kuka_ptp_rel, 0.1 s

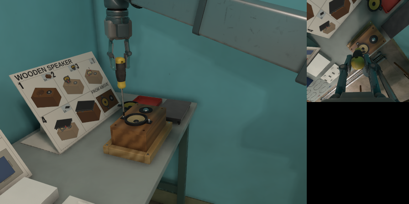R joints 23 103 181 181 -2 -99 19, 798 -329 294, 6 -5 -100, -67 -74 0, 32. Torso joints 620. Base. Camera 438 286 466, 34 -85 -40, -93 -37 -1

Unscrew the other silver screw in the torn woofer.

PTP_REL {A1 -0.17, A2 -0.05, A3 1.6, A4 1.6, A5 -0.64, A6 -0.74, A7 12.65}
GRIP(23.2)
